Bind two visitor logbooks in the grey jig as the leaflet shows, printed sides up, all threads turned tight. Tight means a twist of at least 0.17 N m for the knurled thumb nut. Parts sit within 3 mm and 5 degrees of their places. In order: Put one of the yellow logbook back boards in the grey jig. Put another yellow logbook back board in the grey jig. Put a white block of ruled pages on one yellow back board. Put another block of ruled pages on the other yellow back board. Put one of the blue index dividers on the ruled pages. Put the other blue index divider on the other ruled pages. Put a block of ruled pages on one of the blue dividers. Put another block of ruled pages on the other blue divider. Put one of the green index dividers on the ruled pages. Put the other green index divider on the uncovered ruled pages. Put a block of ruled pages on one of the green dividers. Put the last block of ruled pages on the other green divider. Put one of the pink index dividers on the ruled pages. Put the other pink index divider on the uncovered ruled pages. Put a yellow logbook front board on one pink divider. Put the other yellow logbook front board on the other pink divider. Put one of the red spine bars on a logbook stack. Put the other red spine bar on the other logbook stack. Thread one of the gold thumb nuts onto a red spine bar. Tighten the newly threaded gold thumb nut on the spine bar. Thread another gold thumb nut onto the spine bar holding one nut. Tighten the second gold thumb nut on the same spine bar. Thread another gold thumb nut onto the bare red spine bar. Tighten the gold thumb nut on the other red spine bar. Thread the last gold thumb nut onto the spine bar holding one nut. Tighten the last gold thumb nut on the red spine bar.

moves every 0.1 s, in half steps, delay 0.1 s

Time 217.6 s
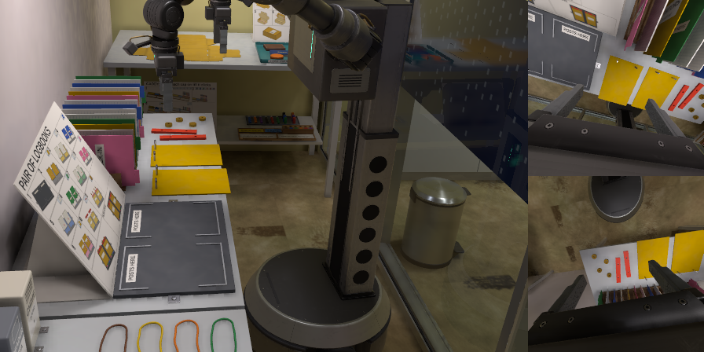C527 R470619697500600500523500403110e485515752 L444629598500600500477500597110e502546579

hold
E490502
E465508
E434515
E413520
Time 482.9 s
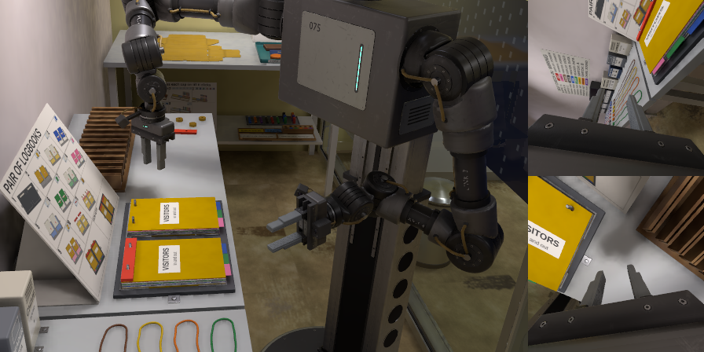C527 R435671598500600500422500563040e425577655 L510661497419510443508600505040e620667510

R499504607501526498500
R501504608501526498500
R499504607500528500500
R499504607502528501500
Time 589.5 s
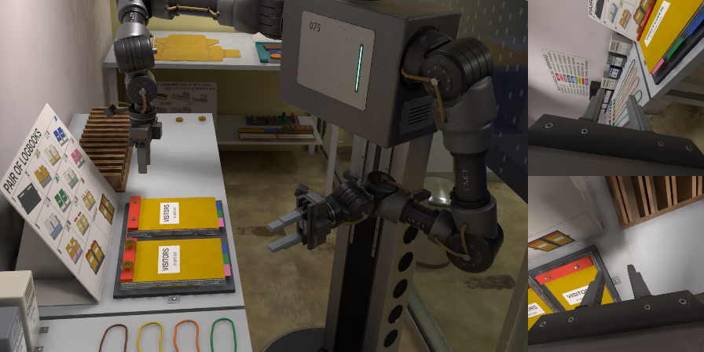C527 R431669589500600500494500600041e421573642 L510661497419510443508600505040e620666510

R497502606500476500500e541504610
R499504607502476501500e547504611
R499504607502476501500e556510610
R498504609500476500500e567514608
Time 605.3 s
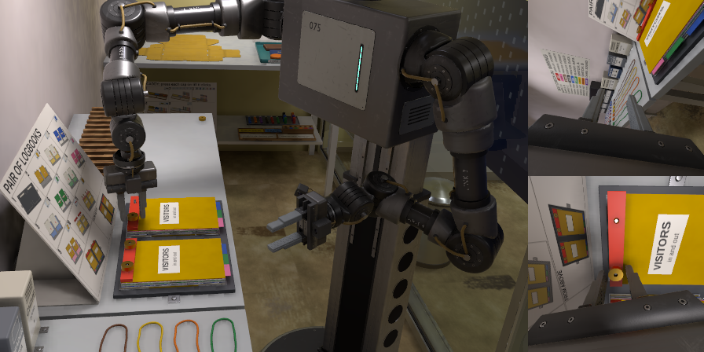C527 R432680541500600500583500556034e421578592 L510661497419510443508600505040e619667510

R500500500500388500500
R500500500500388500500e503478488
R500500500500388500500
R500498500500386500500e501494496
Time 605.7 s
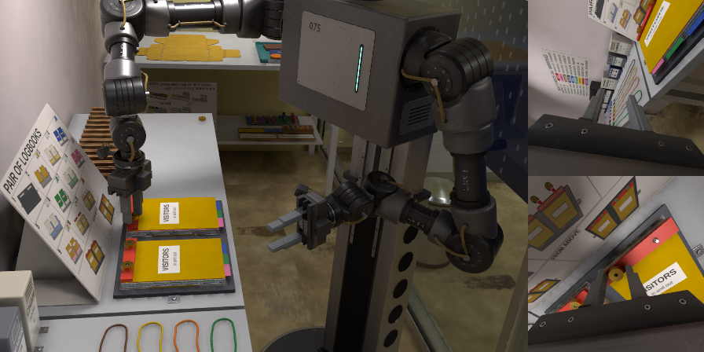C527 R432680541500600500515500599034e422574589 L510661497419510443508600505040e619666510

R500500500500388500500
R500500500500388500500e499504502
R500500500500388500500
R500500500500390500500e500500500
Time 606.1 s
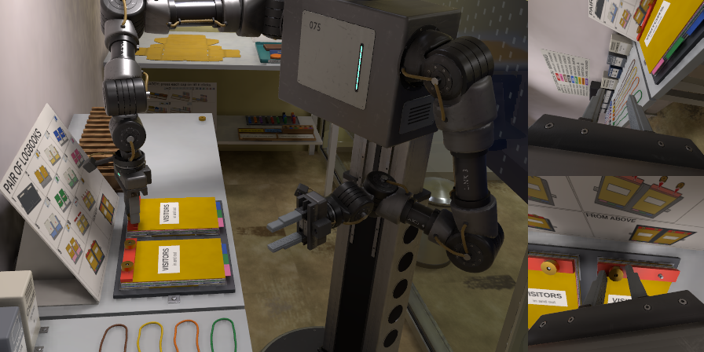C527 R432680541500600500430500571034e422574589 L510661497419510443508600505040e619667510

R501498498500388500500e497498501
R500500500500386500500
R500502500500388500500e500504500
R500500500500388500500
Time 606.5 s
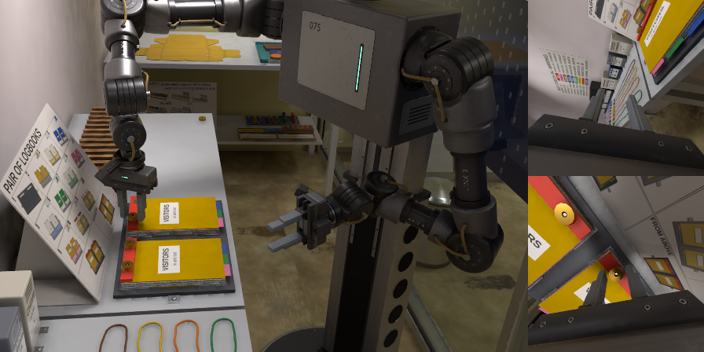C527 R432680541500600500400500506034e422574589 L510661497419510443508600505040e620666510

R499500502500388500500e499502504
R500498500500388500500
R502500501500388500500e499506504
R500500500500388500500
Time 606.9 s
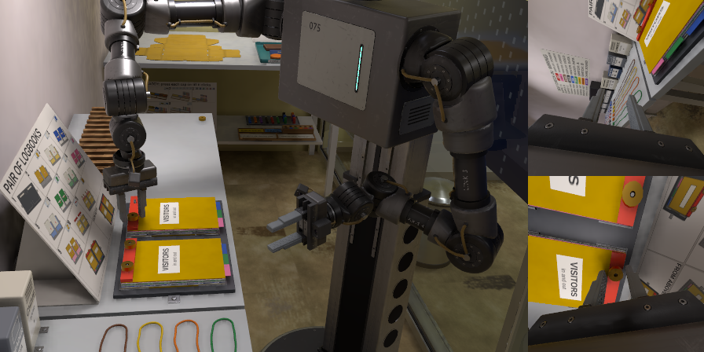C527 R432680541500600500428500431034e422574589 L510661497419510443508600505040e619667510

R499500502500388500500
R500500500500396500500
R501500498500434500500
R500498500500476500500
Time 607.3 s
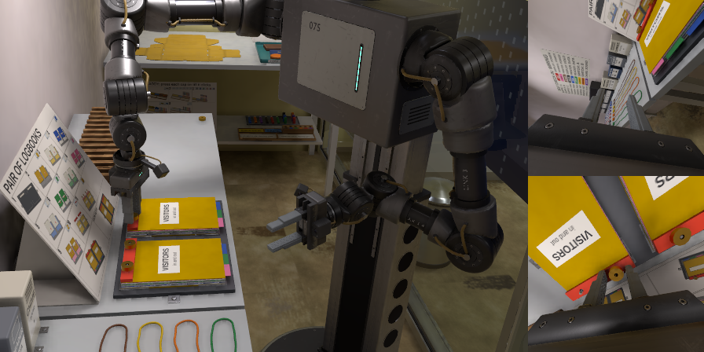C527 R432680541500600500496500400034e422571588 L510661497419510443508600505040e619666510

hold
R499500502500500500478
hold
hold
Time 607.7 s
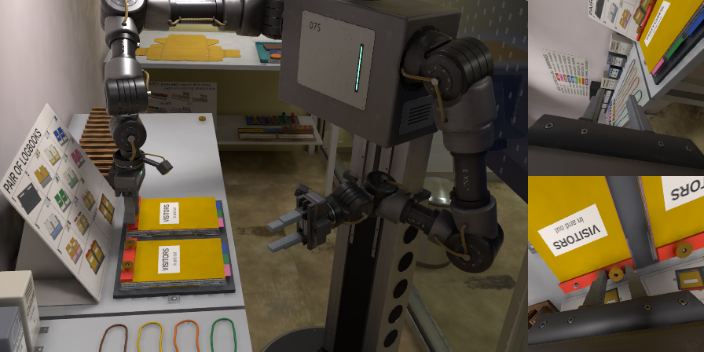C527 R432680541500600499501499400024e422571588 L510661497419510443508600505040e619666510

hold
R500500500502508501500
R500500500502546501500
R500500500500588500500
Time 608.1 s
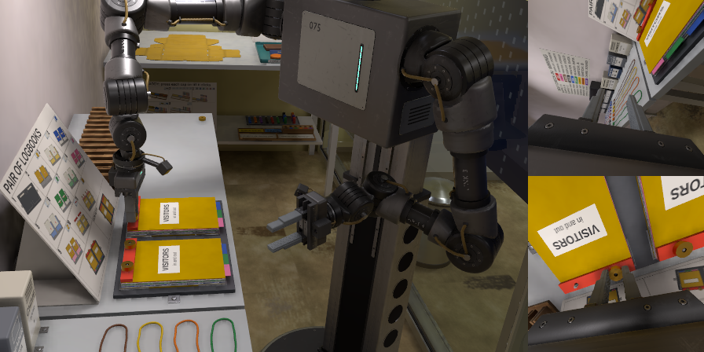C527 R432680541500600500495500400023e422572588 L510661497419510443508600505040e619666510

R500500500500608500500
R500500500500612500500
R500500500500612500500
R501500498500614500500
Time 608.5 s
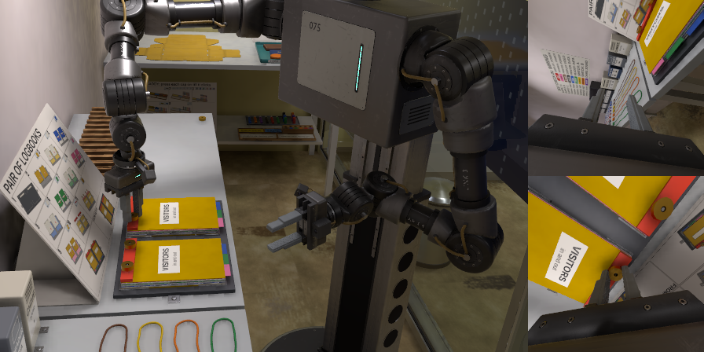C527 R432680541500600500426500433023e421577591 L510661497419510443508600505040e619666510

R501500498498612499500
R501500498498612499500
R500500500500612500500e499516508
R500500500500610500500
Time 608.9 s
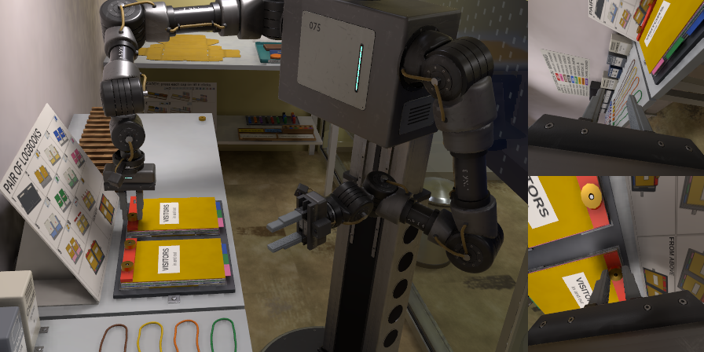C527 R432680541500600500400500509023e421582593 L510661497419510443508600505040e619666510

R500500500500614500500
R500500500500612500500
R502500501500612500500
R502500501500612500500e500512506
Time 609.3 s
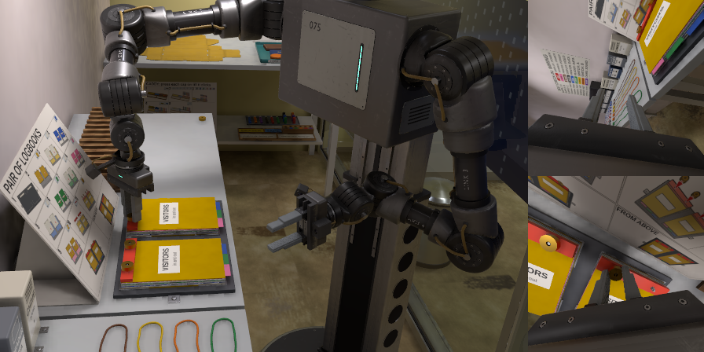C527 R432680541500600500439500579022e421586595 L510661497419510443508600505040e620666510

R500500500500614500500e500500500
R500500500500612500500e500500500
R500500500500612500500e500502500
R500500500500612500500e500496494
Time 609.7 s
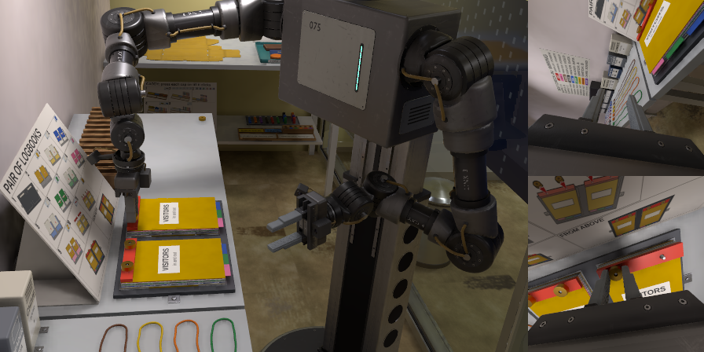C527 R432680541500600500518500598022e421587595 L510661497419510443508600505040e619666510

R500500500500612500500
R500500500500612500500e500498500
R502500501500610500500e500494494
R502500501500612500500
